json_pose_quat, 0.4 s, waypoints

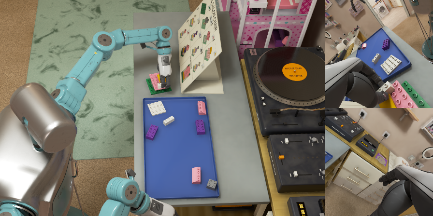R 532 -132 250, 0 0 -100, 100 0 0, 96, tips 15 -12 123, 21 106 124, 4 106 125. L 407 600 53, -2 -7 -100, -41 91 -5, 9, tips 15 -34 124, 20 -59 125, 4 -59 125. Base. Camera 614 -686 1500, -10 62 -78, 98 18 2
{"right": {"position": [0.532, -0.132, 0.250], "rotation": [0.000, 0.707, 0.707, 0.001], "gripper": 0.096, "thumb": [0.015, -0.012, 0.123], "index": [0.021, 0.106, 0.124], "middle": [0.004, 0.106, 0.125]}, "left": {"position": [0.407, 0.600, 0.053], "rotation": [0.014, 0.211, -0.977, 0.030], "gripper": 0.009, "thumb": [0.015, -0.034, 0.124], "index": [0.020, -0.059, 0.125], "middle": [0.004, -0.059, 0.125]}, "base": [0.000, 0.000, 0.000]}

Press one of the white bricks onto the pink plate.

{"right": {"position": [0.533, -0.131, 0.249], "rotation": [0.000, 0.707, 0.707, 0.000]}, "left": {"position": [0.406, 0.601, 0.049], "rotation": [0.016, 0.210, -0.977, 0.031], "gripper": 0.000, "thumb": [0.017, -0.048, 0.119], "index": [0.020, -0.050, 0.122], "middle": [0.005, -0.055, 0.123]}}
